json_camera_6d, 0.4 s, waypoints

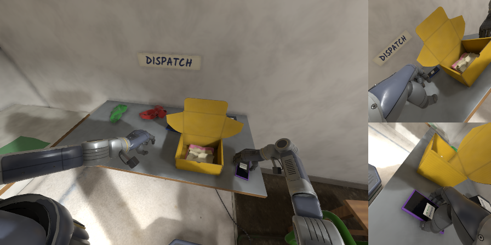R 328 243 730, 0 74 67, -92 -27 29, 62, tips 15 10 125, 21 88 125, 4 88 125, -13 88 122, -28 83 109. L -156 111 597, 16 53 83, -48 78 -40, 22, tips 15 -21 124, 15 -72 125, 6 -44 74, -10 -40 66, -21 -39 60. Base. Head 10 42. Camera 685, 0 -74 -67
{"right": {"position": [0.328, 0.243, 0.730], "rotation": [-0.396, 0.616, -0.681, -0.918, -0.266, 0.293], "gripper": 0.062, "thumb": [0.015, 0.010, 0.125], "index": [0.021, 0.088, 0.125], "middle": [0.004, 0.088, 0.125], "ring": [-0.013, 0.088, 0.122], "little": [-0.028, 0.083, 0.109]}, "left": {"position": [-0.156, 0.111, 0.597], "rotation": [0.864, 0.337, -0.375, -0.479, 0.780, -0.403], "gripper": 0.022, "thumb": [0.015, -0.021, 0.124], "index": [0.015, -0.072, 0.125], "middle": [0.006, -0.044, 0.074], "ring": [-0.010, -0.040, 0.066], "little": [-0.021, -0.039, 0.060]}, "base": [0.000, 0.000, 0.000], "head": [0.175, 0.735]}

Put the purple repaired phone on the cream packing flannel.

{"right": {"position": [0.328, 0.225, 0.713], "rotation": [-0.396, 0.616, -0.681, -0.918, -0.266, 0.293], "gripper": 0.047, "thumb": [0.016, 0.036, 0.121], "index": [0.021, 0.070, 0.124], "middle": [0.004, 0.081, 0.124], "ring": [-0.012, 0.084, 0.122], "little": [-0.028, 0.083, 0.109]}, "left": {"position": [-0.156, 0.111, 0.597], "rotation": [0.864, 0.337, -0.375, -0.479, 0.780, -0.403], "gripper": 0.022, "thumb": [0.015, -0.022, 0.124], "index": [0.015, -0.072, 0.125], "middle": [0.006, -0.044, 0.074], "ring": [-0.010, -0.040, 0.066], "little": [-0.021, -0.039, 0.059]}, "base": [0.000, 0.000, 0.000], "head": [0.175, 0.735]}
